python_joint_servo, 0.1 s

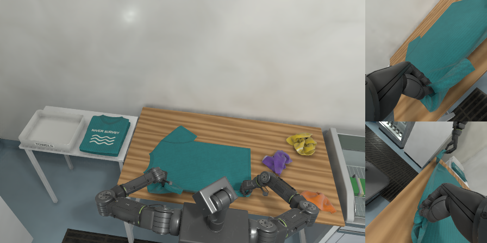R joints 60 54 -82 89 108 -55 -69, 479 -223 80, 0 0 -100, 2 100 0, 0, tips 13 30 104, 19 41 105, 7 41 105, -11 38 102, -24 40 92. L joints 37 70 -57 121 45 -60 47, 452 258 132, -11 2 -99, -98 13 11, 0, tips 13 -32 104, 18 -43 106, 3 -41 105, -10 -39 102, -24 -40 92. Torso joints 790. Base. Camera -496 78 1651, 69 6 -72, 12 -99 3
right.servo_j([1.046, 0.951, -1.429, 1.550, 1.879, -0.963, -1.204])
right.gripper.move(0.000)
right.move_thumb(0.013, 0.030, 0.104)
right.move_index(0.019, 0.041, 0.105)
right.move_middle(0.007, 0.041, 0.105)
right.move_ring(-0.011, 0.038, 0.102)
right.move_little(-0.024, 0.040, 0.092)
left.servo_j([0.651, 1.219, -0.995, 2.111, 0.793, -1.053, 0.814])
left.gripper.move(0.000)
left.move_thumb(0.013, -0.032, 0.104)
left.move_index(0.018, -0.043, 0.106)
left.move_middle(0.003, -0.041, 0.105)
left.move_ring(-0.010, -0.039, 0.102)
left.move_little(-0.024, -0.040, 0.092)
torso.move(0.790)
base.move(0.000, 0.000, 0.000)

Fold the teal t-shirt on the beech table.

right.servo_j([1.071, 0.921, -1.434, 1.495, 1.899, -0.985, -1.224])
right.move_thumb(0.017, 0.061, 0.088)
right.move_index(0.015, 0.022, 0.096)
right.move_middle(0.005, 0.033, 0.101)
right.move_little(-0.023, 0.040, 0.092)
left.servo_j([0.724, 1.138, -0.979, 2.016, 0.858, -1.141, 0.767])
left.move_thumb(0.017, -0.063, 0.087)
left.move_index(0.016, -0.023, 0.096)
left.move_middle(0.004, -0.032, 0.101)
left.move_little(-0.023, -0.040, 0.092)
